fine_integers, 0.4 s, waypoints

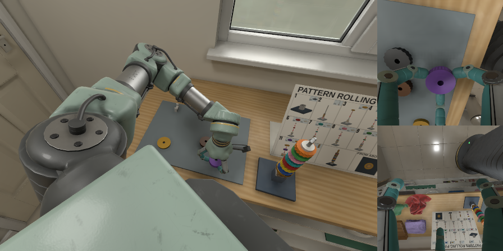R 385 -400 465, 0 0 -100, 0 100 0, 142, tips 0 -82 147, 71 41 147, -71 41 147. L 366 224 47, 0 0 -100, -36 -93 0, 49, tips 0 33 137, 28 -16 136, -28 -16 136. Base. Head 48 52. Camera 75 55 694, 40 45 -79, 74 -67 0
38532,-40041,46465,-17,-31406,-24,14210,0,-8183,14668,7069,4080,14674,-7071,4080,14674,36650,22433,4681,30893,-5700,29,4853,0,3324,13683,2775,-1556,13567,-2769,-1552,13562,0,0,0,8394,9160

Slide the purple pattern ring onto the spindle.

38545,-40082,46447,-17,-31419,-21,14210,0,-8180,14669,7068,4079,14675,-7068,4079,14675,40952,16043,20737,30897,-5712,-22,3361,0,2883,13536,2180,-1308,13330,-2151,-1211,13335,-1,-16,-3,8387,9159
